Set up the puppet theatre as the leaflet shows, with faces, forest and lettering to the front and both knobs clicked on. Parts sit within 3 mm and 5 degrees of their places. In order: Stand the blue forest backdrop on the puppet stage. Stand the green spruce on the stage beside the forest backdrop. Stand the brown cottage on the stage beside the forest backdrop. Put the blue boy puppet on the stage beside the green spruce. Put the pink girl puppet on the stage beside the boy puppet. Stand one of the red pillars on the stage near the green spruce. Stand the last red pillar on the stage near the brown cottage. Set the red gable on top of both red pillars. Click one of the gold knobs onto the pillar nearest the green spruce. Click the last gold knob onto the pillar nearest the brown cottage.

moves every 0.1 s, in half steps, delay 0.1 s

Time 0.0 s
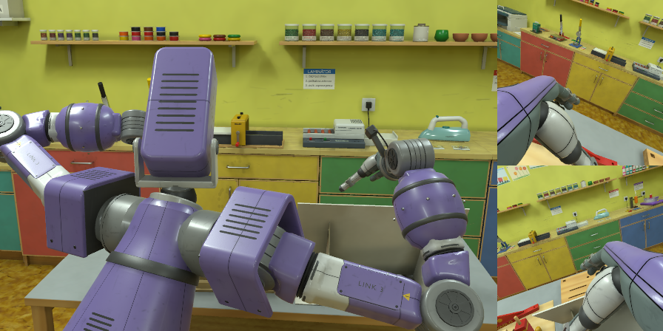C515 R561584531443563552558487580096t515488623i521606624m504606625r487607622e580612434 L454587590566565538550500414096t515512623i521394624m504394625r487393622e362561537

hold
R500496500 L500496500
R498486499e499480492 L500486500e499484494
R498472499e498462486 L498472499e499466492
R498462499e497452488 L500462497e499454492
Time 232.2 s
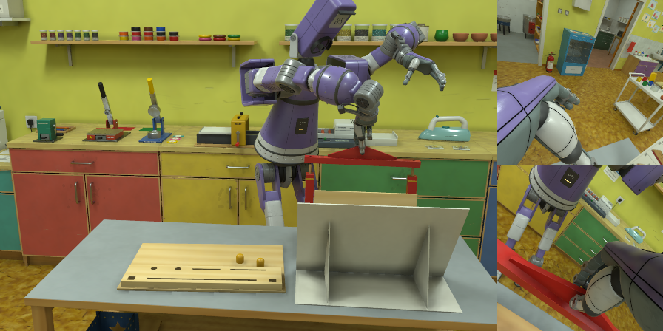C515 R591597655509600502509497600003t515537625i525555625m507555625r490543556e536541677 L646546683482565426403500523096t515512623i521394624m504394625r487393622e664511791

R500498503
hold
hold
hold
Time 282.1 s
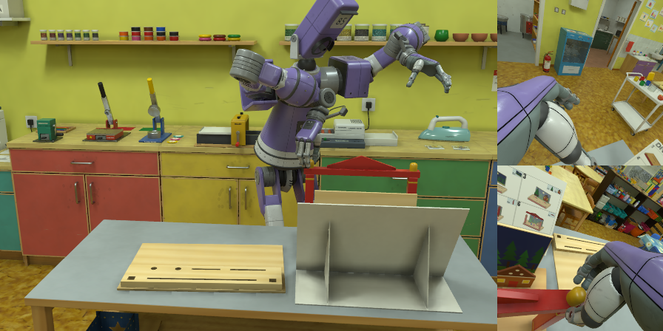C515 R550609658502600498440499420036t515522624i524572625m507572626r490540566e498532662 L645546669482565426403500524096t515512623i521394624m504394625r487393622e664512777

Ri500496500m500494500
Rt500505500i500496500m500495500
Rt500504500i500496500m500495500
Rt500504500i500496500m500495500
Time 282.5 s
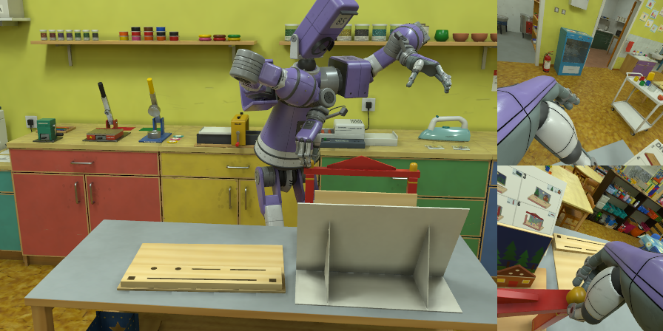C515 R550608658502600498440499420023t515528624i524567625m507564625r490540566e498532662 L645546669482565426403500524096t515512623i521394624m504394625r487393622e664512777

Rt500499500i500496500m500498500
Ri500496500m499500500
Ri500495500
Ri500495500
Rt500506499i500499500m500497499r500500499
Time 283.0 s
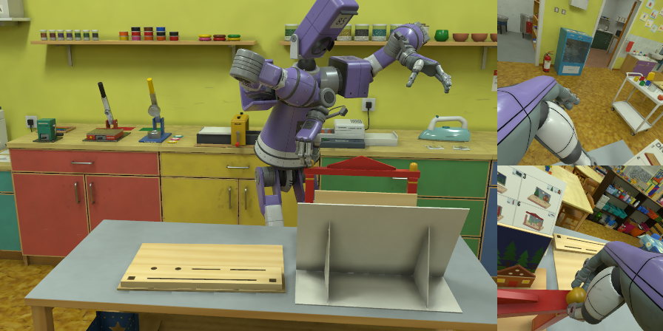C515 R550608658502600498440499420020t515527625i524562626m506563626r490540566e498532662 L645546669482565426403500524096t515512623i521394624m504394625r487393622e664512777

Rt501511497i499499499m500495498r500500497
Rt501509498m500496499
R500498500t501508498i499497499r500500497
R500494500t500509498i499495498m500495498r500500497
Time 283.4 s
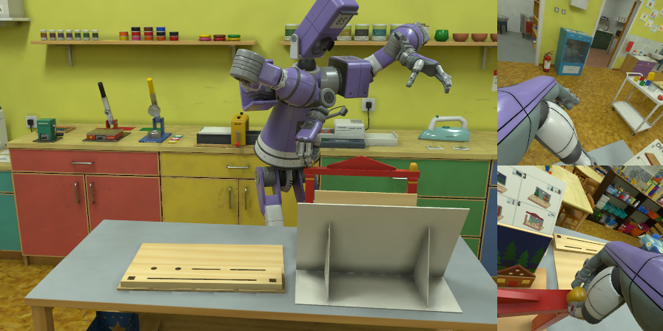C515 R550609658502600498440499420018t515530624i523563625m506562625r490540564e498532662 L645546669482565427403500524096t515512623i521394624m504394625r487393622e664512777

R500494500r500500497
R500494500r500500497
Rr500500497
hold
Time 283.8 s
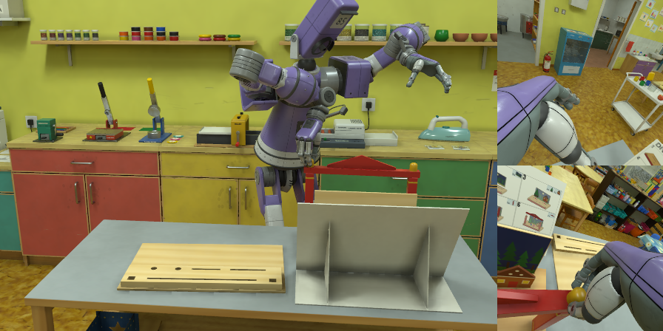C515 R550608658502600498440499420017t515529624i523562625m506562625r490540561e498531662 L645546669482565426403500524096t515512623i521394624m504394625r487393622e664512777

Rt501510497m500495498r500501497
Rt501512497m500494498
Rt501514496i499494498m500493497
R500502500r500501499
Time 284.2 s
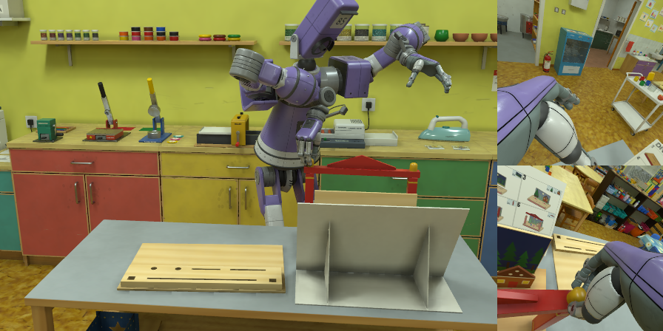C515 R550608658502600498440499420017t515530624i523562625m506562625r490541557e498531662 L645546669482565426403500524096t515512623i521394624m504394625r487393622e664512777

R500504500
R501506498t501512497r500502499
R501504498t501507498i500497499m500496498r500501500
Rt500501500i500499500m500499500r500499500
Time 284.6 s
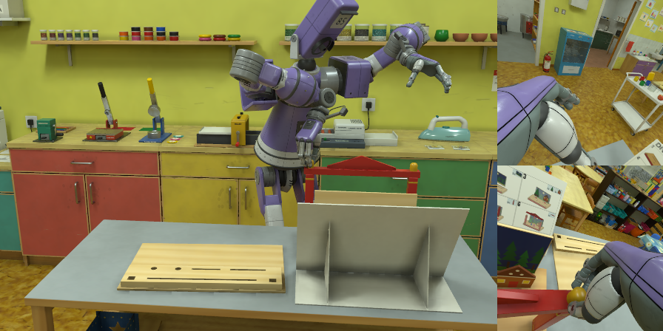C515 R550609657502600498440499420017t515530624i523562625m506562625r490543556e498532662 L645546669482565426403500524096t515512623i521394624m504394625r487393622e664512777

Rt500499500i500501500m500501500
Rt500499500i500502500m500502500
Rt500498500i500503500m500502500
Rt500498500i500503500m500503500
Rt500494500i500506500m500508500r500500503
Rt500495500m500507500r500499505
Ri500504500r500500507
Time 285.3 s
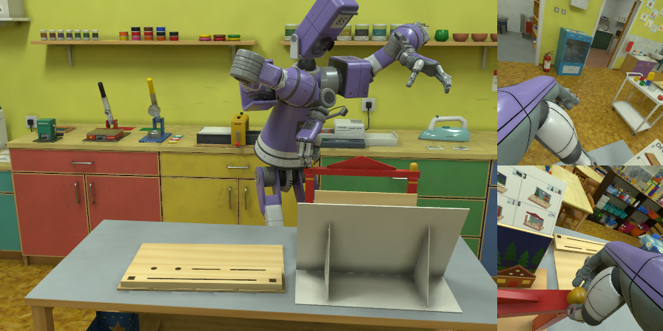C515 R550609658502600498440499420025t515526624i524566625m506566625r490541557e498532662 L645546669482565427403500524096t515512623i521394624m504394625r487393622e664512777

Ri500502500r500499506
R500498500r500500505
R500492500
R500480500
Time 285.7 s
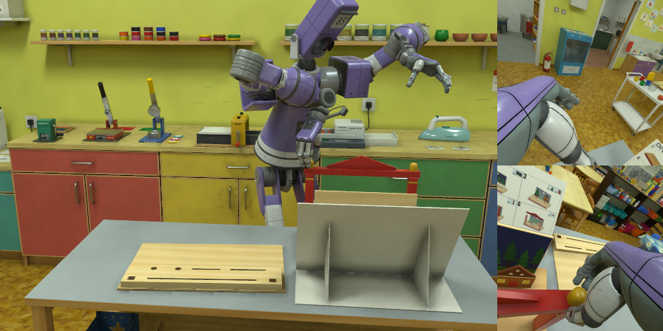C515 R550608658502600498440499420034t515522624i524571625m506571625r490540565e498532662 L645546669482565427403500524096t515512623i521394624m504394625r487393622e664512777

R500462497
R498446496
R499430494e483456520
R499420494e488436531
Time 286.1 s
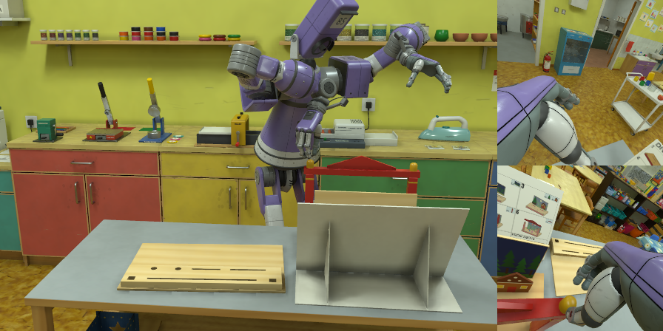C515 R550599657502600498440499420034t515522624i524571625m506571625r490540566e496528663 L645546669482565426403500524096t515512623i521394624m504394625r487393622e664512777

R500416500e487432535
R502424504e489450529
R503444507e492470519
R501466506
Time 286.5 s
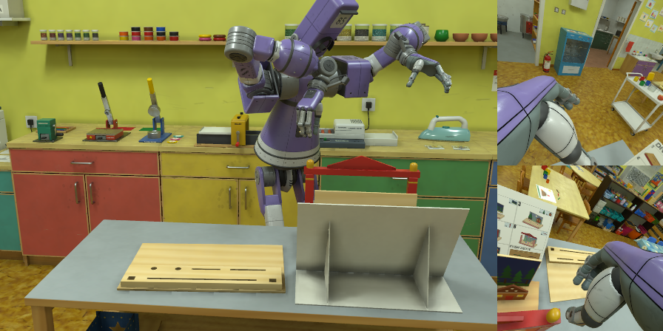C515 R550582657502600498440499420034t515522624i524571625m506571625r490540566e493515670 L645546669482565426403500524096t515512623i521394624m504394625r487393622e664511777

hold
R500498500
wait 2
B498500500
B489500500
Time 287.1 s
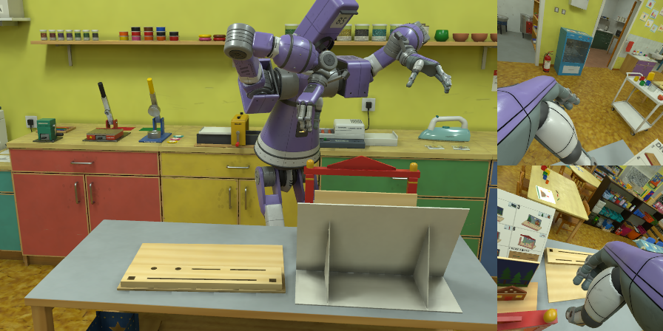C515 R550579658502600498440499420034t515522624i524571625m506571625r490541566e492513671 L645546669482565427403500524096t515512623i521394624m504394625r487393622e664511777

B474500500
B460500499
R496494512 B449500499
B443500500
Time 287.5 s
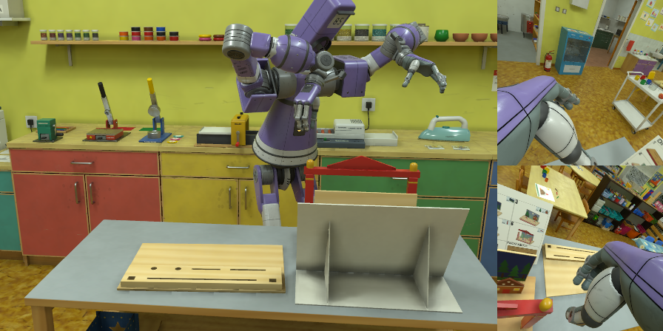C515 R547579666502600498440500420034t515522624i524571625m506571625r490541566e489513680 L642547677482566427403500524096t515512623i521394624m504394625r487393622e661511786

B443500500
B446500499
B452500499
B464500500
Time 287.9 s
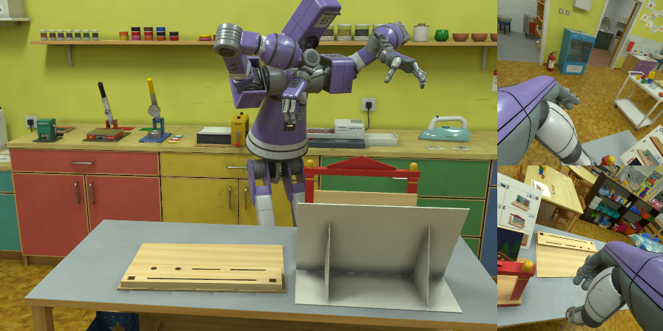C515 R539579691502600498440499420034t515522624i524571625m506571625r490541566e481513704 L634546702482565427403500524096t515512623i521394624m504394625r487393622e653511809

B477500500
hold
hold
hold
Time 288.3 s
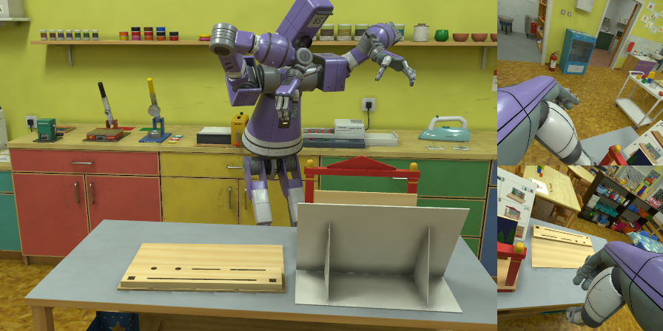C515 R535578702502600497440499420034t515522624i524571625m506571625r490541566e478513715 L630546714482565426403500524096t515512623i521394624m504394625r487393622e649511820

hold
hold
hold
hold
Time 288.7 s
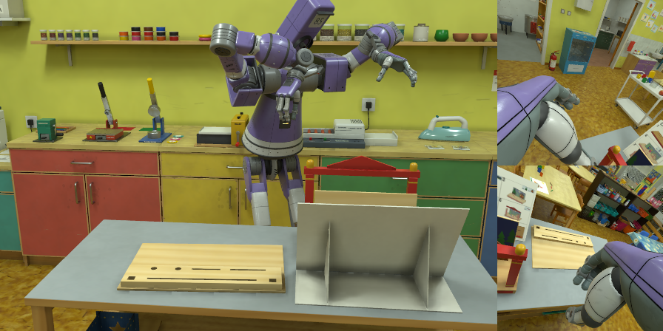C515 R535579701502600498440499420034t515522624i524571625m506571625r490541566e478513714 L630546712482565427403500524096t515512623i521394624m504394625r487393622e650511819

hold
hold
hold
hold
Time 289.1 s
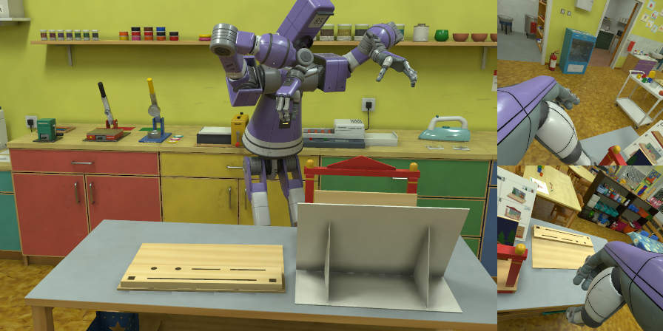C515 R535579701502600498440499420034t515522624i524571625m506571625r490541566e478513715 L630546712482565427403500524096t515512623i521394624m504394625r487393622e650511819

hold
hold
hold
hold
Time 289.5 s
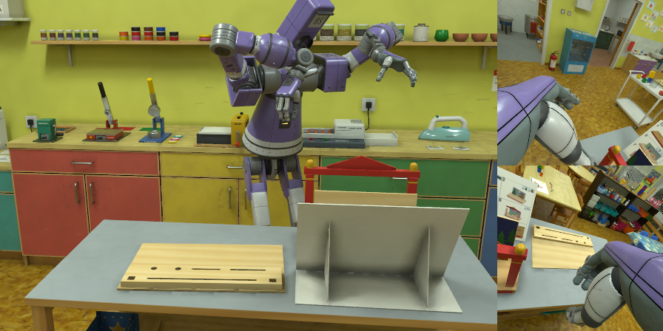C515 R535579701502600498440499420034t515522624i524571625m506571625r490541566e478513715 L630546712482565427403500524096t515512623i521394624m504394625r487393622e650511819

hold
hold
hold
hold
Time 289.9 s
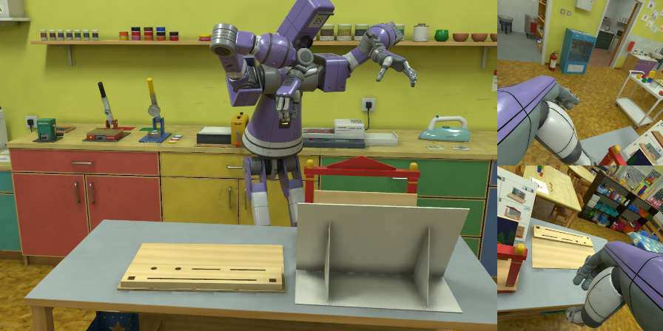C515 R535579701502600498440499420034t515522624i524571625m506571625r490541566e478513715 L630546712482565427403500524096t515512623i521394624m504394625r487393622e650511819

done
